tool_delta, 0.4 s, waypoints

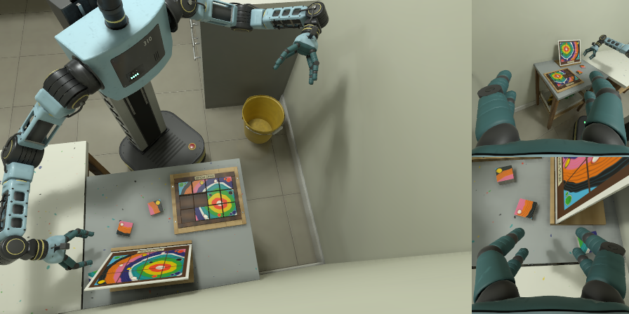R -440 1072 78, 61 79 8, 12 1 -99, 75, tips 19 -46 131, 19 45 131, -19 45 131, -19 -45 131. L 252 808 638, -36 23 -90, -93 -9 35, 112, tips 19 66 131, 19 -66 131, -19 -66 131, -19 66 131. Base. Camera 1939, 6 93 37, 100 -6 0

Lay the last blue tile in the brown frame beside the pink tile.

R495593538499499500501t500500500i500500500m500500500r500501500 L500499501500500500500 B500500500
